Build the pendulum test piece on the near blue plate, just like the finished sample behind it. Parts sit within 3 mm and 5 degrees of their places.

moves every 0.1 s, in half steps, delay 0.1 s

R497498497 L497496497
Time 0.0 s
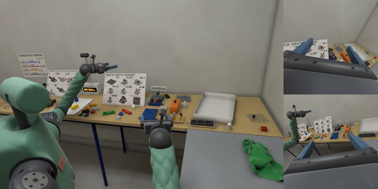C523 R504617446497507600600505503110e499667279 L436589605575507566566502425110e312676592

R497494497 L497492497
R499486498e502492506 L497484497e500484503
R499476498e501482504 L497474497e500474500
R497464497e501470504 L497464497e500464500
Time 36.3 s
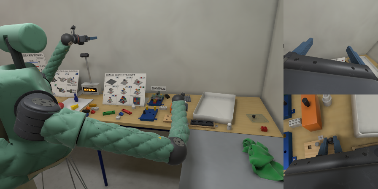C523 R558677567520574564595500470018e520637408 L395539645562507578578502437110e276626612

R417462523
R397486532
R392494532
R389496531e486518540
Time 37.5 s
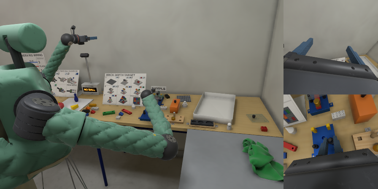C523 R507678583520574564595500470018e512648422 L395539645562507578578502437110e276626612

R501516497
R499510498
R499510498
hold
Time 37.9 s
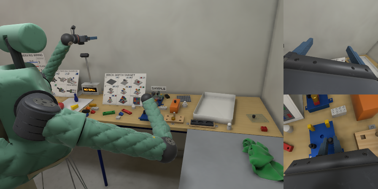C523 R507682583520574564595500470018e511650422 L395539645562507578578502437110e276626612

hold
hold
R498500496
R498502496
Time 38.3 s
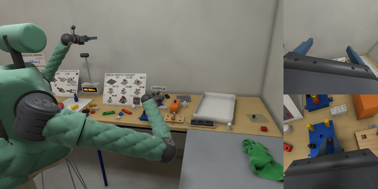C523 R507683583520574564595500470018e511650422 L395539645562507578578502437110e276626612

R498506496499500498500
R498506496
R499506498
R501506497
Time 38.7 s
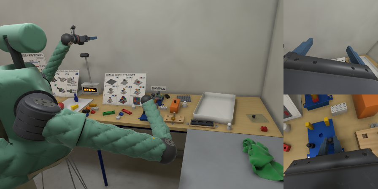C523 R507685583520574564595499470018e510651422 L395539645562507578578502437110e276626612

R498506496
R498506496
R499506498
R499506498
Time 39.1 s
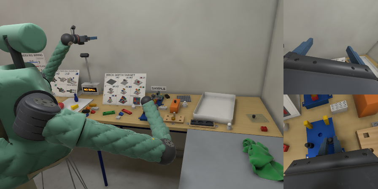C523 R507687583520574564595499470018e510652422 L395539645562507578578502437110e276626612

R499502498
hold
R501498497
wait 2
R499498498500500500514
R499498498500500500513
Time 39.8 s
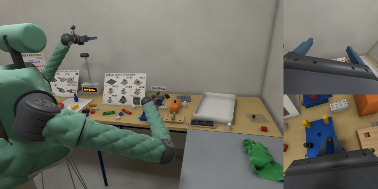C523 R507688583520574564595499470018e509652422 L395539645562507578578502437110e276626612

hold
hold
R499482494
R497458490
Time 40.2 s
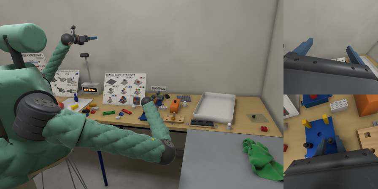C523 R507687583520574564595499470031e510652422 L395539645562507578578502437110e276626612

R493430488
R487410484
R466410489500496500506e518462513
R437424503498492501500
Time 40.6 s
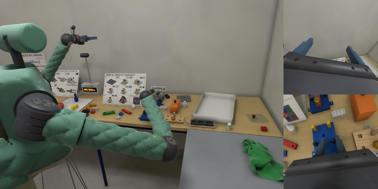C523 R503670580520574564596499471037e514645421 L395539645562507578578502437110e276626612

R414450513498488501513
R400478521500486500500
R394494524500486500510
R393498525500486500500
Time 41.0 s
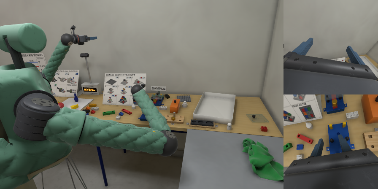C523 R483664585514574565598499480060e512645430 L395539645562507578578502437110e276626612

R394496524500486500509
R393496525499484503500
R394496524498484501510e474502560
R391496526500486500500e470504562
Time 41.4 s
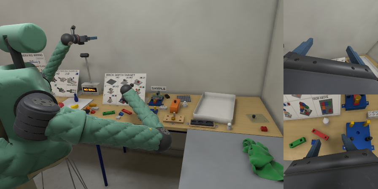C523 R460664591506575566600500492079e506646441 L395539645562507578578502437110e276625612

R394496524500486500510e468506561
R394498524500486500500e466506562
R394494524500486500510
R394496524500486500500
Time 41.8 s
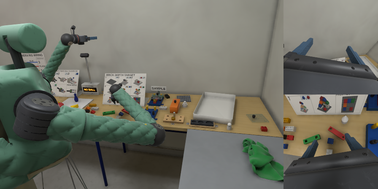C523 R437664597499575566600499502099e500647453 L395539645562507578578502437110e276625612

R402498522501486502511
R417504519501488502500
R435516515500490500500
R445528517500492500500
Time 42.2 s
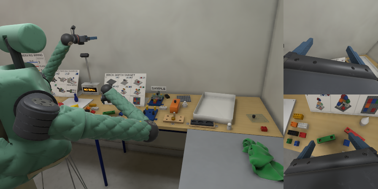C523 R419666602493575566599500511110e492649463 L395539645562507578578502437110e276625612

R456540515500494500500
R468550513
R482552508500498500500
R491548505
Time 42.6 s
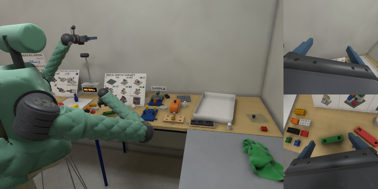C523 R412677605491575565599500514110e486654466 L395539645562507578578502437110e276625612

R496534502
R498514501
hold
hold
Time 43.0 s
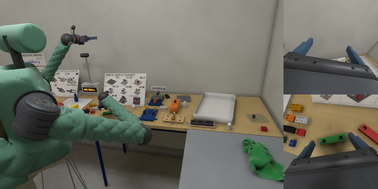C523 R412682606491575565599500514110e485656465 L395539645562507578578502437110e276625612

hold
R499514503
R500530509
R500534512
R499530510
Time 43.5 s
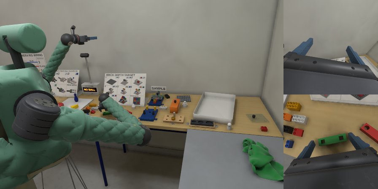C523 R412687608491575565599500514110e483658465 L395539645562507578578502437110e276625612

R499524507
R498520505
hold
hold
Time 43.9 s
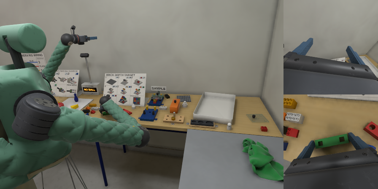C523 R412692610491575565599500514110e481660466 L395539645562507578578502437110e276625612

hold
hold
R499498498500500500460
R499498498500500500460
R498496496500500500460
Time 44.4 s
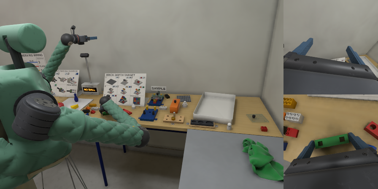C523 R412692610491575565599500514104e481660466 L395539645562507578578502437110e276625612

R498496496500500500490
R499496498500500500490
R499496498500500500490
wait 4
R501470497e504484511
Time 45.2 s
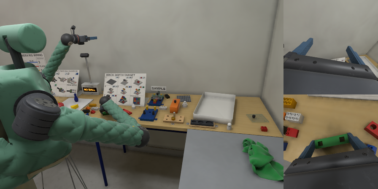C523 R411692610491576565599500514103e481660466 L395539645562507578578502437110e276625612

R501442497e510470518
R501416497e513462523
R505402497e515458524
R528404496500504500500e522456515
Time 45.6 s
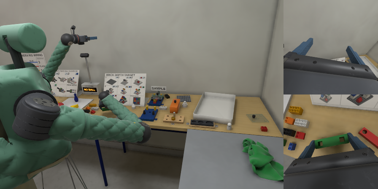C523 R412676609491576565599500514103e485652469 L395539645562507578578502437110e276625612

R556416494500508500500
R583444493500512500500
R601474492500514500500
R610490492502514499500
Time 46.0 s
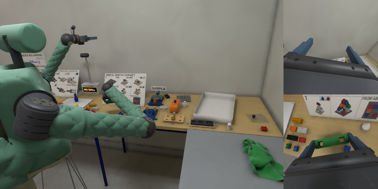C523 R428665609496576565600500506103e493646465 L395539645562507578578502437110e276625612

R610496492502516499500
R607496491500516500500
R609496490500516500500
R607496491500514500500
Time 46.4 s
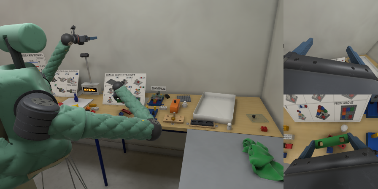C523 R452664607503576565600500494103e499645457 L395539645562507578578502437110e276625612

R609498490502516499500
R609496490502516499500
R607496491500514500500
R609496490500514500500
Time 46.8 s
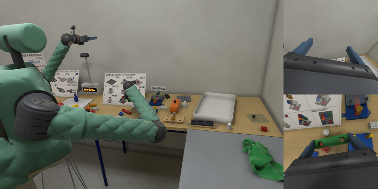C523 R476665606511576565599500484103e504643450 L395539645562507578578502437110e276625612

R607496491500516500500e516484487
R600496491502516499500e514482492
R588500490502512499500e509490495
R567520493500510500500
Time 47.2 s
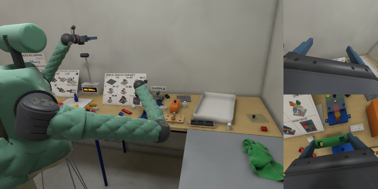C523 R498665605517575563596500473103e508640445 L395539645562507578578502437110e276625612

R540538494
R519542497
R505534497501502497500
R498522496
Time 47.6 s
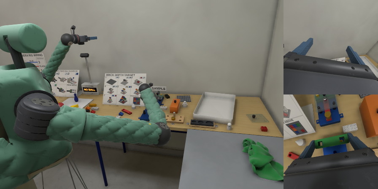C523 R504674604519575563596500470103e507643444 L395539645562507578578502437110e276625612

R498512496500500500500
R498510496
R498510496
hold
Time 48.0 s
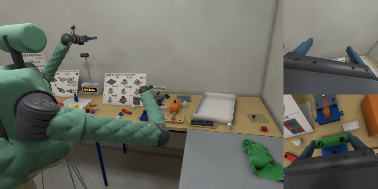C523 R504677604519576563596500470103e506645444 L395539645562507578578502437110e276625612

hold
hold
R499498498
R499502498
R499506498
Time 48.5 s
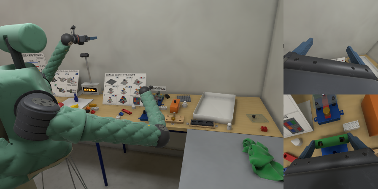C523 R504678604519576563596500470103e506645444 L395539645562507578578502437110e276625612

R498506496
R498506496
R501506497
R501506497
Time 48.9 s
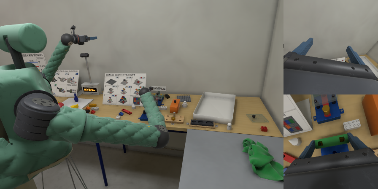C523 R504680604519576563596500470103e505646444 L395539645562507578578502437110e276625612

R499506498
R499506498
R498506496
R498506496
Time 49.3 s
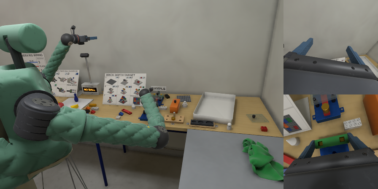C523 R503682604519576563596500470103e505647444 L395539645562507578578502437110e276625612

R499506498
R499506498
R498506496
R498506496
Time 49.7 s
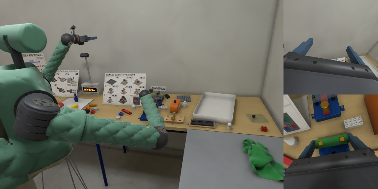C523 R503685604519576563596500470103e504648443 L395539645562507578578502437110e276625612

R501506497
R499506498
R498506496
R498504496
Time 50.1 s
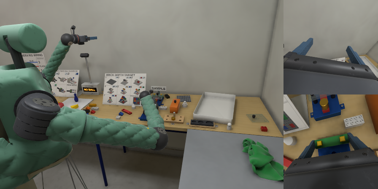C523 R503687604519576563596500470103e504649443 L395539645562507578578502437110e276625612

hold
hold
R499498498500500500514
hold
hold
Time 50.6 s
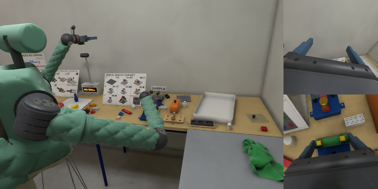C523 R503687604520576563596500470109e503649443 L395539645562507578578502437110e276625612

hold
R500492496
R497472490
R498448480500500500496
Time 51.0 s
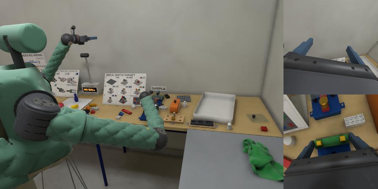C523 R503687604519576562596500470110e504649443 L395539645562507578578502437110e276625612

R510434465500498500500
R530434451502494499477
R552454441502490499500
R569476435500488500485
